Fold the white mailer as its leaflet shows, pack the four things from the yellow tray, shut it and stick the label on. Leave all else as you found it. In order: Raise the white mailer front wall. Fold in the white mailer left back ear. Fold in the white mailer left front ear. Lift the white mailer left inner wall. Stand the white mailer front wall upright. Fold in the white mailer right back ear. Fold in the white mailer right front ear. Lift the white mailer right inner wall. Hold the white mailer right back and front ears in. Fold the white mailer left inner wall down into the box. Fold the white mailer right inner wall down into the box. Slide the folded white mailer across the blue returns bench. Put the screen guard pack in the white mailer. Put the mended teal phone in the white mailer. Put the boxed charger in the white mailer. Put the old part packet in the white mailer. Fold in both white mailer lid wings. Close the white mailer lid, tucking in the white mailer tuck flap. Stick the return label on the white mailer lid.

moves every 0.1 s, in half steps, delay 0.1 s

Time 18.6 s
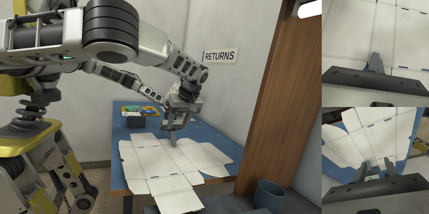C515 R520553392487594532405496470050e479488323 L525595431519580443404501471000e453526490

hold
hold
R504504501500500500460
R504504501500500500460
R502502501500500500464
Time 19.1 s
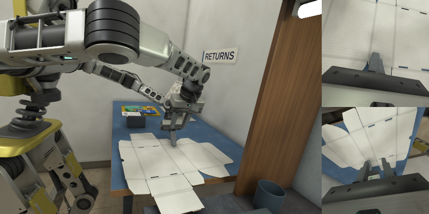C515 R520553391487594532404497471010e479488323 L525595431519580443404501471000e453526490

R502502501
hold
hold
R490512499499500496540
R473522494497500491540
R451534488495502482540
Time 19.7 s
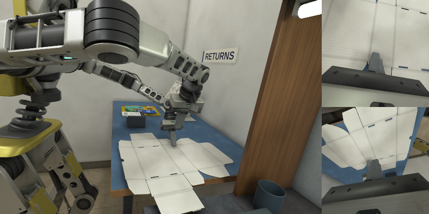C515 R518555391490594531404499470015e478487320 L525595431519580443404501471000e453526490

R435542487493502475520e480462461 L490534499
R421550485492502471500e478450475
R415554483491500468500e483460487
R411556482491500468500e493480496 L488536499
R413554483491500468500e503500509
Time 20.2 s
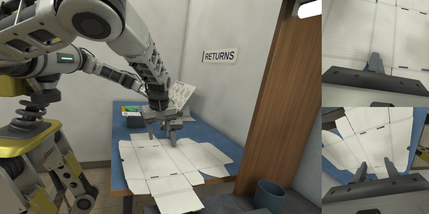C515 R499567387515596524407522471050e474478314 L525595431519580443404501471000e453526490

R411554484491500468500e515538506
R415554485493502469500e523570515 L488538499503502505500
R433554488496502470500e524576530
R454558495498502472500
R477558500502500480500
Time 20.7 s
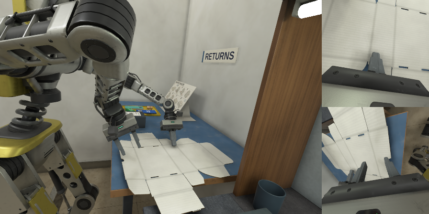C515 R477581383542589518416545469050e479494320 L525595431519579442404502471000e453527491

R495556503504500487500
R508544502503500490500
R513528504502500494500e498534499
R519514506e498518487
R519506506e497510489
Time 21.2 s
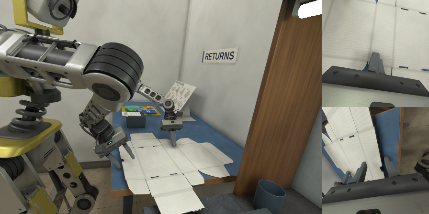C515 R477592384551584519422555471050e480506322 L525595431519579442404502471000e453526490

R513504506e498508493
hold
R504502501
hold
R504500501
R506492502501500498500
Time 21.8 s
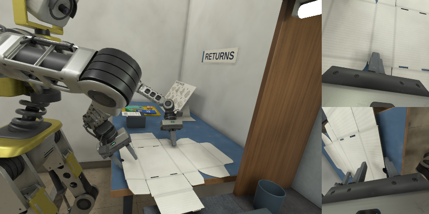C515 R478592384551584519422555470050e480507321 L525595431519579442404502471000e453526490

R508478502
R512462503501500496500
R515448506
R521438508501500496500
R526434510e497440491
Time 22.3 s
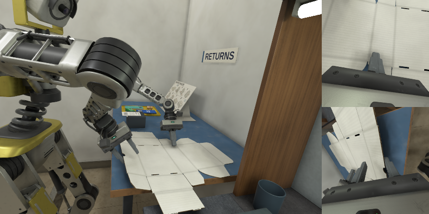C515 R480582385553583520423556471051e479499319 L525595431519579442404502471000e453526490

R532436512502500501500
R538438511501500502500
R547446512502496507500
R553454511505494512500
R553466510506494514500
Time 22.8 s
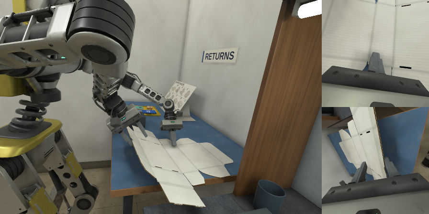C515 R488566387550584522422554470051e476485313 L525595431519579442404502470000e453526490

R546478505506494516500 L486538498
R530488503505496510500
hold
hold
R506502502
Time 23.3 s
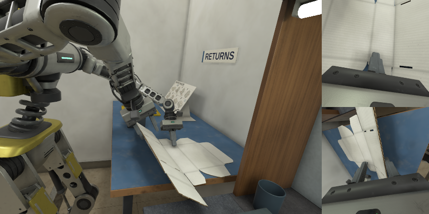C515 R495562388542587527418549469051e474482309 L525595431520579442405502470000e453526490

R506502502499500502500
R516498501500498508500e496488499
R531494501502494515500e493482496
R546488499503492524500e492486491
R559484499505492533500e497502491
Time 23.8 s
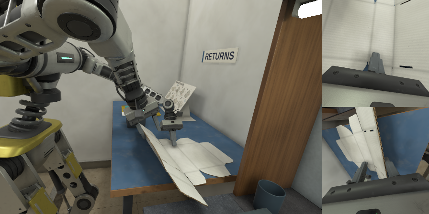C515 R499561388534590529416542467051e472479308 L525595431520579442405502470000e453526490

R566484501508492538500
R564486502508492542500
R561488505505494539500
R555490510499496533500
R554490514494498527500
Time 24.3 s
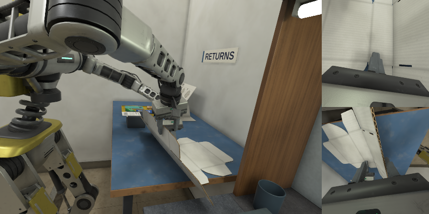C515 R515556389497594534408511463051e477488313 L526595431520579442405502470000e453526490

R554492514493500525500
R548492514493502523500
R540494512493502517500
R526496505495500509500
R514500502
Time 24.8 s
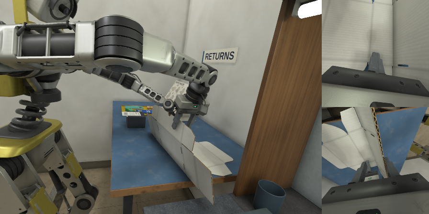C515 R525553392480594529408492463050e481493331 L526595431520579442405502470000e453526490

hold
hold
R504504499500502500460
R504504499500502500460
R504504501500500500461
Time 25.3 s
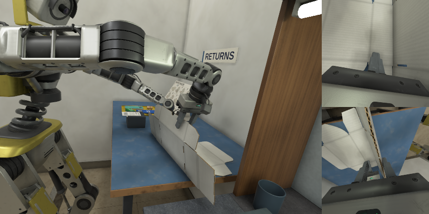C515 R525553392480594529407491463011e481493331 L526595431520579442405502470000e453526490

hold
hold
hold
R493508494503502490500 L490530499504494507500
R479510487507500483500 L494522500504488507500
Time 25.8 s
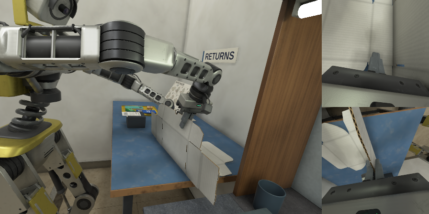C515 R525553391481594529408494461002e481492329 L526595431521579443405502469000e453526491

R461516478508498479500 L500512500505484506500
R450522473508498479500 L502500501503484505500
R442532470507498483500e472484419 L502488501
R442538470505500489500 L502476501501496502500
R446546471503500490500 L498470506e500472513
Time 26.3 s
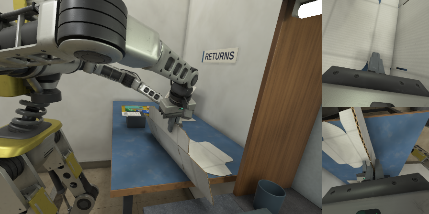C515 R511557385496593536409512459002e474488308 L526592431524581446409500459000e453523493

R449550475503500490500 L490468512502500501500
R450550477503500490500 L477464529506500502500
R454554478502500492500 L464468544509500505500
R462558480502500492500 L460474551510500507500
R465562483502502492500 L464480550513502506500
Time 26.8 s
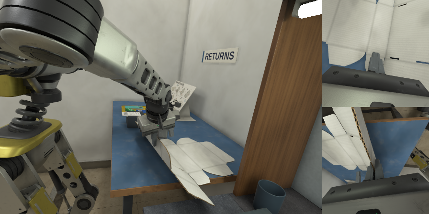C515 R499572379507591541411525461002e469491297 L518583441522585452409500459000e448515501

R465564492502506492500 L477486550513506506500
R464564502502512492500e501542496 L493494552513512506500
R463552518502522492500e506552502 L516500553511522505500
R462540530500530494500 L535504550510532503500
R463530541499536496500 L548510541506538502500
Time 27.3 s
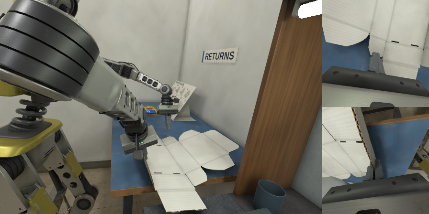C515 R490584382520589541409532475002e470502297 L520581453512590458404500474000e449512501

R469526543499536496500 L551516534504536501500
R480522534501528498500 L539518522500526500500
R488518519500518500500 L525520516500516500500
R493510508 L512514510
hold
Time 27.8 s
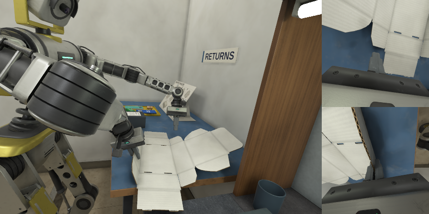C515 R485589389531588536407535495002e472513303 L529586459502590457400500494000e458517488

L501502502501500498500
hold
hold
L502516492
L506532485
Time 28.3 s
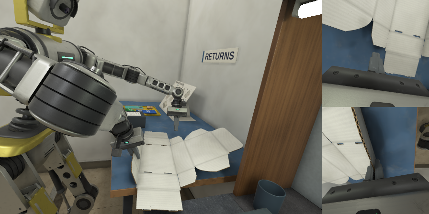C515 R484589390531588536407535495002e472513303 L529587459503590458400500494000e458518488

L509544478
L509544478
L505528485
hold
L502500501
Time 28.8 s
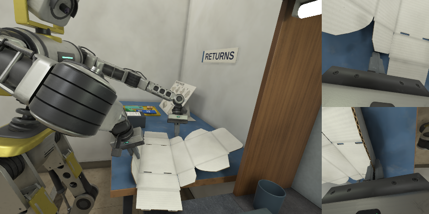C515 R484589390531588536407535495002e472513303 L530595454503590458400500495000e460522481

hold
hold
L498494491499500496500
L494486484498500491500
L489472482496500484500e470480560
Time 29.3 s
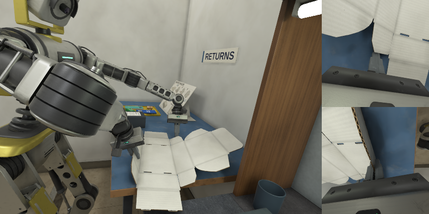C515 R484589390531588536407535495002e472513303 L530593453506590457400504494000e459521485

L482462476494500477500e460474572
L477460464499500475500
L475464451505500474500
L478474441508500479500
L483484439510498486500
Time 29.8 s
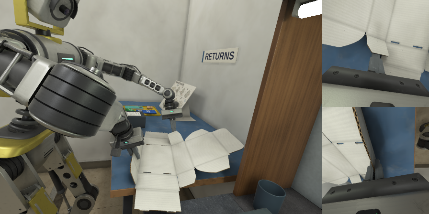C515 R484589389531588535406535496002e472513303 L524584444525588460403525494000e450514499

L488492440514496494500
L493500439520494497500
L498512443523492492500
L503522447525492485500
L508532452527490479500
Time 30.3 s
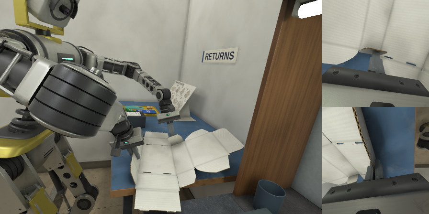C515 R484589389531588535406535496002e472513303 L523585429535591478406534494000e458511491

L512536458524490476500e533512445
L512538466518492480500e525518451
L510532480511494491500e518518461
L498508493504498501500
L482478505497500510500
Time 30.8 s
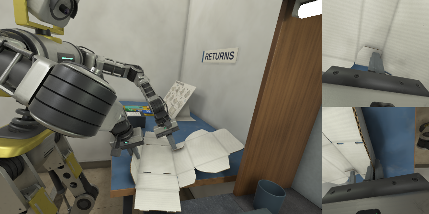C515 R484589389531588535406535496002e472513303 L524592421547588493412546495000e464513480

L467452511493502517500
L456434516490504520500
L439432522491504524500
L425444528496502528500
L411466534503500526500e470466543
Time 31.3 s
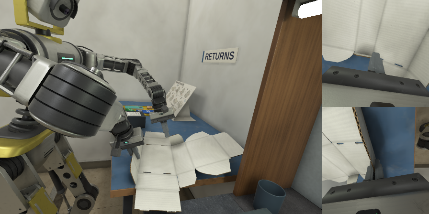C515 R484589389531588535406535496002e472513303 L511577426529595487404529494000e458504492

L398484541507500525500e467474542
L391496545511498526500e465484542
Re501496502 L390498547511498526500e466486536
L390502547514498525500
L400508543512498524500
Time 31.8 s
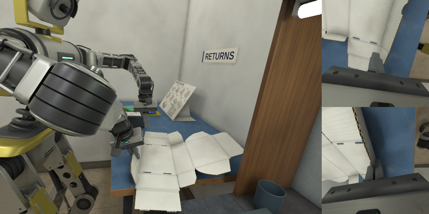C515 R484589389531588536406535496002e472513303 L483575438508600496400508495000e449499502

L434538533508498517500
L477570520
L519570514499500502500
L545550509495500496500
L563518500489500488500
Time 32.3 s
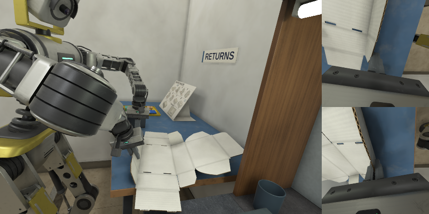C515 R484589389531588535406535496002e472513303 L479587443502600497400502494000e447505504

R499506502 L574502490482500482500e500502500
L571496471480502482500
L558492451482502482500
L539496432485500487500
L523502421490500491500
